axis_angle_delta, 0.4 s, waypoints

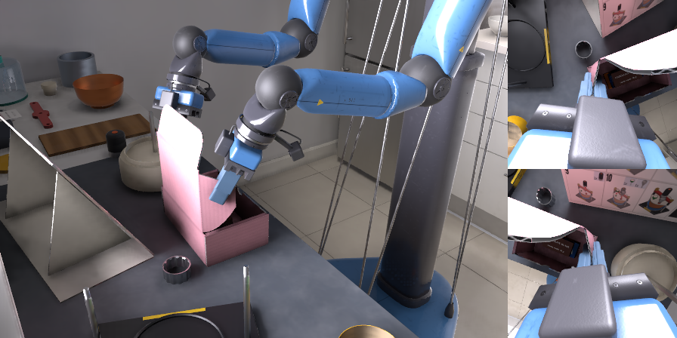R 613 -113 961, 41 23 -88, 50 -87 0, 7. L 618 118 962, 40 -25 -88, -53 -85 0, 7. Base. Camera 959 777 1421, -47 -74 -48, -84 54 -1

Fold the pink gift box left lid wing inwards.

right position: -0.5 1.2 0.0; rotation: 0.01 -0.04 -1.00 20.5; gripper: 0.0
left position: -0.5 -1.2 -0.1; rotation: -0.01 -0.02 1.00 20.4; gripper: 0.0
base: 0.0 0.0 0.0
